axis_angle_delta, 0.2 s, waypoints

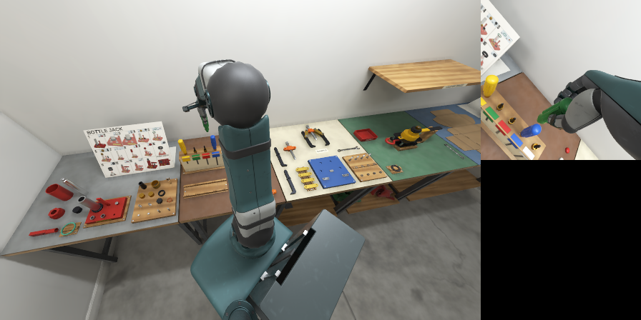R 562 -215 372, 0 -1 -100, 91 -41 0, 19, tips 15 30 124, 21 65 125, 3 64 125. Base. Head -46 52. Camera -8 119 866, 43 -44 -79, -72 -70 0

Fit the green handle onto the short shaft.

position: 3.0 4.2 -0.6; rotation: 0.12 -0.04 0.99 4.8; gripper: 0.4; thumb: 0.2 2.5 -0.9; index: -0.1 -1.5 -0.6; middle: 0.1 -0.8 -0.3
base: 0.0 0.0 0.0
head: 0.1 0.0
